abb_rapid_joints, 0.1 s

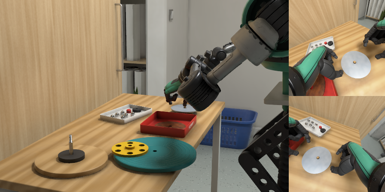R joints 52 80 -76 107 69 -26 41, 466 -298 864, -1 36 -93, 100 0 -2, 30, tips 15 15 124, 15 78 125, 6 43 75, -10 40 66, -21 39 59. L joints 47 8 -72 90 12 -68 84, 465 -156 863, 1 -36 -93, -100 0 -1, 30, tips 15 -16 124, 15 -78 125, 6 -44 75, -10 -40 66, -21 -39 60. Torso joints 307. Base. Camera -143 1304 1292, 45 -86 -25, -89 -46 -1
T_ROB_R: MoveAbsJ [51.8,80.1,-75.8,107.4,68.8,-25.6,41.0], vmax, fine, tool0;
T_ROB_R: g_MoveTo 30.4;
T_ROB_R: Set_thumb [15.0,15.4,124.3];
T_ROB_R: Set_index [15.4,78.2,125.1];
T_ROB_R: Set_middle [6.3,43.4,74.7];
T_ROB_R: Set_ring [-9.9,40.4,66.3];
T_ROB_R: Set_little [-21.5,39.4,59.4];
T_ROB_L: MoveAbsJ [47.2,8.0,-72.3,90.2,11.9,-68.2,83.6], vmax, fine, tool0;
T_ROB_L: g_MoveTo 30.3;
T_ROB_L: Set_thumb [14.7,-15.9,124.0];
T_ROB_L: Set_index [15.4,-78.5,125.2];
T_ROB_L: Set_middle [6.4,-43.8,74.6];
T_ROB_L: Set_ring [-9.7,-40.0,66.2];
T_ROB_L: Set_little [-21.4,-39.0,59.8];
Set_torso [306.7];
Set_base [0.0,0.0,0.0];

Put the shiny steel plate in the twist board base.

T_ROB_R: MoveAbsJ [50.7,79.5,-76.3,107.1,66.5,-24.4,42.6], vmax, fine, tool0;
T_ROB_R: g_MoveTo 30.2;
T_ROB_R: Set_thumb [15.0,15.2,124.3];
T_ROB_R: Set_index [15.4,78.3,125.0];
T_ROB_R: Set_middle [6.3,43.4,74.8];
T_ROB_R: Set_ring [-9.9,40.6,66.3];
T_ROB_R: Set_little [-21.5,39.5,58.8];
T_ROB_L: MoveAbsJ [46.3,8.0,-72.8,89.5,10.8,-67.2,84.1], vmax, fine, tool0;
T_ROB_L: g_MoveTo 30.4;
T_ROB_L: Set_thumb [14.8,-15.6,124.0];
T_ROB_L: Set_index [15.5,-78.6,125.2];
T_ROB_L: Set_middle [6.4,-43.9,74.6];
T_ROB_L: Set_ring [-9.7,-40.0,65.9];
T_ROB_L: Set_little [-21.1,-39.0,60.2];
